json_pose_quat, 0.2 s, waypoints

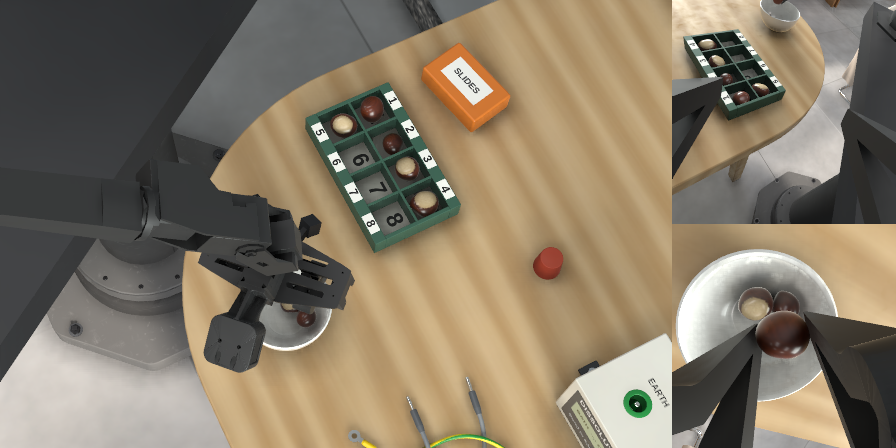R 434 -212 78, 17 11 -98, 98 11 18, 24. L 321 194 206, 18 -89 -41, -97 -22 6, 66. Camera 625 -545 1199, -16 35 -92, 88 47 3
{"right": {"position": [0.434, -0.212, 0.078], "rotation": [0.026, 0.661, 0.743, 0.100], "gripper": 0.024}, "left": {"position": [0.321, 0.194, 0.206], "rotation": [0.355, 0.667, -0.512, 0.409], "gripper": 0.066}}

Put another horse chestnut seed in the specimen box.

{"right": {"position": [0.429, -0.175, 0.089], "rotation": [-0.023, 0.656, 0.746, 0.117], "gripper": 0.021}, "left": {"rotation": [0.354, 0.668, -0.512, 0.408]}}
